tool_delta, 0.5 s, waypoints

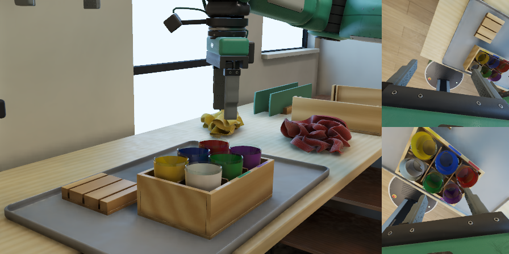R 60 148 762, 0 100 0, -16 0 99, 75. L -151 -24 542, 0 100 0, 38 0 92, 110. Base. Camera 331, 0 23 97, 100 -1 0

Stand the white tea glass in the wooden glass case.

R436603494500500500500 L500500500500500500500 B500500500
